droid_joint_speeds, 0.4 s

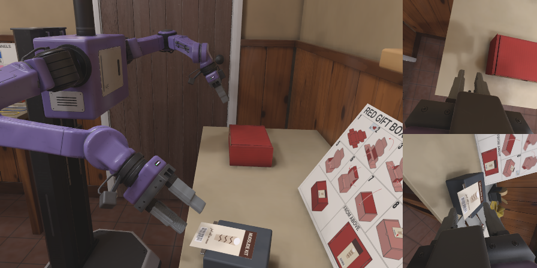R joints 107 116 61 117 -119 -34 -51, 475 -551 892, 81 -14 -57, 56 -10 82, 55. L joints 108 62 73 125 -87 -86 94, 517 217 941, 50 2 -87, 4 -100 0, 24. Torso joints 696. Base. Camera 548 -1060 1245, -9 94 -34, 99 10 2

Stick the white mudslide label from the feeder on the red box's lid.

[0.05, -0.14, -0.12, -0.13, -0.11, 0.09, 0.10, 0.41, 0.00, 0.01, 0.00, 0.01, 0.00, 0.00, 0.00, 0.75, 0.000, 0.000, 0.000, 0.000]
